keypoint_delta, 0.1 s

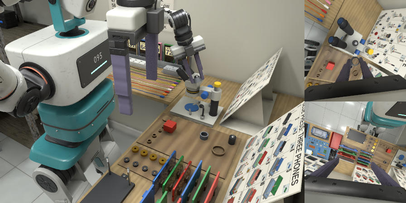R -29 248 419, 0 100 0, 33 0 94, 128. L 182 479 897, 34 94 -4, 94 -33 12, 34. Base. Camera 1503, -1 55 83, 100 2 0

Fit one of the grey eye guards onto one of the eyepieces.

R500500501500499499500500499 L483461549476511496506493468 B500500500
